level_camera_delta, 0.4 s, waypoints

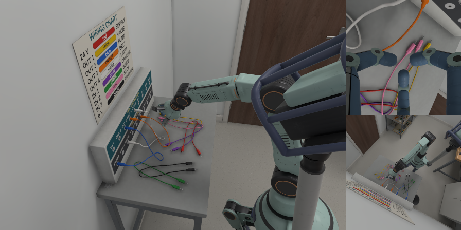R -52 735 857, -37 84 41, 31 -31 90, 22, tips 0 -19 133, 17 9 133, -17 10 133. Base. Camera 829, -1 64 77, 100 2 0

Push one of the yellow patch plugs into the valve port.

R530527647481529492501t500499500i499500500m500500500 B500500500
